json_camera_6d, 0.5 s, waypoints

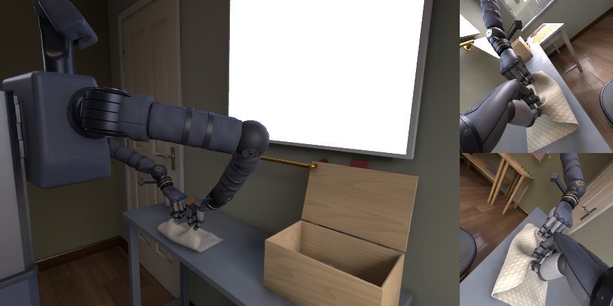R -135 287 1014, -16 95 28, -72 -30 63, 1, tips 16 43 122, 20 58 125, 4 59 125, -13 54 122, -28 57 109. L -228 273 1100, 13 99 2, -72 8 69, 0, tips 16 -44 122, 21 -56 125, 4 -52 123, -13 -51 122, -28 -53 109. Camera 506, 1 -99 -15
{"right": {"position": [-0.135, 0.287, 1.014], "rotation": [-0.678, 0.103, -0.728, -0.718, -0.305, 0.626], "gripper": 0.001, "thumb": [0.016, 0.043, 0.122], "index": [0.020, 0.058, 0.125], "middle": [0.004, 0.059, 0.125], "ring": [-0.013, 0.054, 0.122], "little": [-0.028, 0.057, 0.109]}, "left": {"position": [-0.228, 0.273, 1.100], "rotation": [-0.686, 0.102, -0.720, -0.715, 0.083, 0.694], "gripper": 0.000, "thumb": [0.016, -0.044, 0.122], "index": [0.021, -0.056, 0.125], "middle": [0.004, -0.052, 0.123], "ring": [-0.013, -0.051, 0.122], "little": [-0.028, -0.053, 0.109]}}

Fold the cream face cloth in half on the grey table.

{"right": {"position": [-0.115, 0.299, 1.038], "rotation": [-0.678, 0.107, -0.727, -0.722, -0.283, 0.631], "gripper": 0.000, "thumb": [0.017, 0.055, 0.117], "index": [0.020, 0.049, 0.121], "middle": [0.005, 0.054, 0.123], "ring": [-0.013, 0.055, 0.122], "little": [-0.027, 0.057, 0.109]}, "left": {"position": [-0.209, 0.283, 1.123], "rotation": [-0.682, 0.102, -0.724, -0.723, 0.051, 0.689], "gripper": 0.000, "thumb": [0.017, -0.056, 0.117], "index": [0.020, -0.046, 0.122], "middle": [0.004, -0.052, 0.123], "ring": [-0.013, -0.052, 0.122], "little": [-0.028, -0.053, 0.109]}}
